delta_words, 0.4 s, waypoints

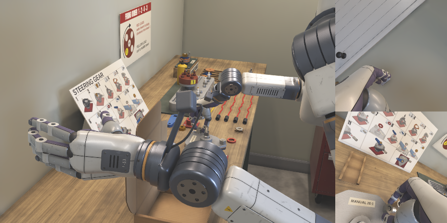R 130 614 1291, 1 100 1, -77 0 64, 10, tips 16 29 124, 15 64 125, 7 45 63, -10 43 56, -22 42 51. L -145 267 574, -58 -3 82, 81 9 58, 96, tips 15 12 123, 21 -106 124, 4 -106 125, -13 -107 122, -28 -104 102. Base. Camera 725, 1 39 92, 100 -2 0

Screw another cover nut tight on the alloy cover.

R right 1 down 1 tipnear 1 ccw 46 open 3t500497500i500501500m500500501r500500500l501499500 L away 1 B500500500
